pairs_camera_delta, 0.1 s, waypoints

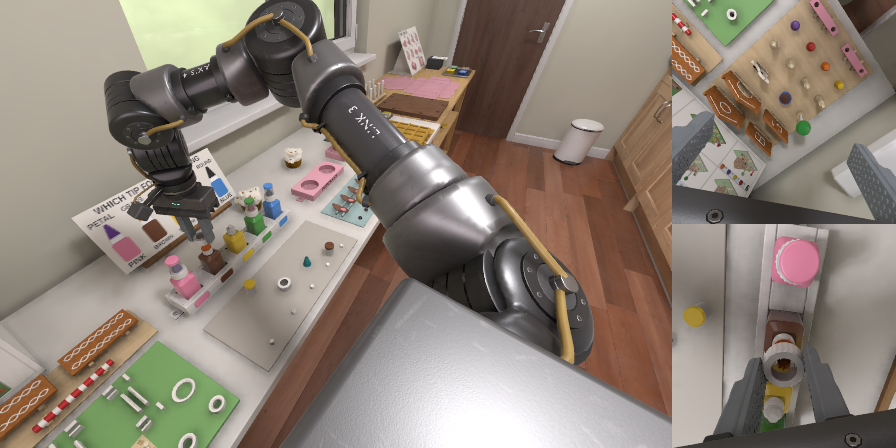R -296 26 603, 0 75 67, -99 -9 10, 31. L -490 238 64, 0 75 66, 15 65 -74, 110. Base. Camera 552, 0 -75 -67

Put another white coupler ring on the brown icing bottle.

R: position x=+0 y=+16 z=+15 rotation rx=+0.0 ry=+0.8 rz=+0.7 grip=-6 | L: position x=+0 y=+0 z=+1 rotation rx=-0.1 ry=+0.0 rz=+0.3 | base forward=+0 left=+0 turn_left=+0.0
